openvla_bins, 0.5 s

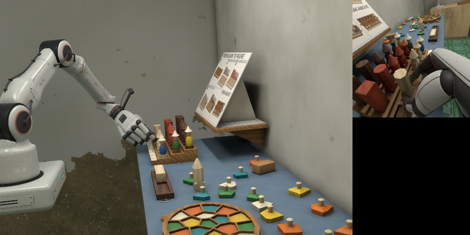R -91 94 1778, 76 61 20, 14 16 -98, 25, tips 21 34 176, 22 99 178, 9 61 102, -14 58 88, -31 57 80. Base. Camera 433, -8 -98 -17

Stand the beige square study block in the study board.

124 57 106 123 124 137 48 128 128 128 127 128 128 128 128 130 128 128 130 128 127 130 128 128 128
